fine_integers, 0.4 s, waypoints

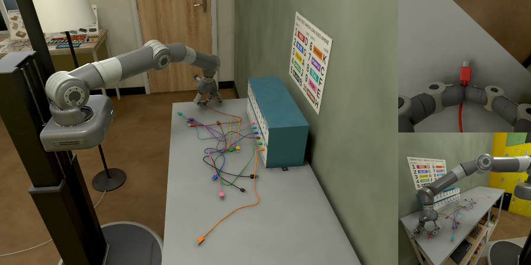R 551 585 21, -15 21 -97, 78 63 2, 0, tips 0 -11 159, 30 105 172, 0 8 162, -30 104 172. Base. Camera 510 -1015 893, 0 83 -55, 100 -4 -5
55123,58472,2083,-12511,-26252,-1863,0,0,-1106,15883,3034,10473,17163,0,795,16153,-3035,10435,17211,0,0,0

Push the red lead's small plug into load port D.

55140,58464,582,-12512,-26251,-1858,0,0,-296,15367,3034,9964,17387,0,-505,15353,-3034,10100,17342,-7,2,1
